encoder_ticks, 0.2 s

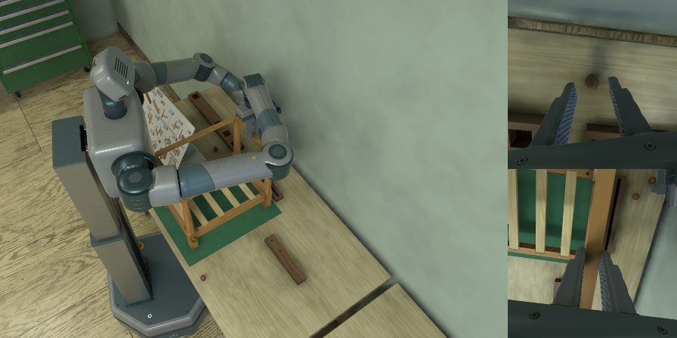R joints 88 4 -86 96 -92 95 -16, 531 93 1139, 1 -3 -100, 95 30 0, 19. L joints 63 35 -93 72 -107 66 -106, 652 279 811, 0 0 -100, 53 -85 0, 44. Torso joints 875. Base. Camera 182 -1013 2448, 18 57 -80, 96 -28 2
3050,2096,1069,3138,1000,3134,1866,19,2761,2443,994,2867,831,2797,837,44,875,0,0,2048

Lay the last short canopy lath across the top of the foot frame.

3041,2106,1072,3145,995,3120,1863,1,2761,2443,994,2867,831,2797,837,44,875,0,0,2048
